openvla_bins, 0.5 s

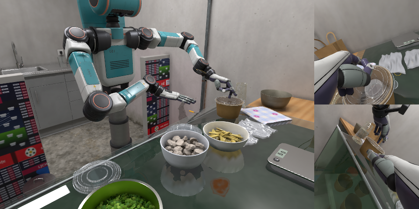R 112 26 1036, 33 89 32, 94 -28 -18, 26, tips 55 104 74, 27 140 92, 4 150 97, -17 142 93, -40 120 81. L 362 -44 1002, 14 99 -5, -85 15 50, 0, tips 39 -76 87, 21 -104 119, 3 -69 125, -8 -31 79, -18 -32 71. Camera 1351, -1 -93 -36

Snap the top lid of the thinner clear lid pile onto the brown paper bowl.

128 128 128 128 128 128 71 128 128 128 128 128 128 128 128 128 128 128 128 128 128 128 127 134 130 128 128 128 0 131 127 129 128 128 128 128 128 128 128 128 128 128 128 128
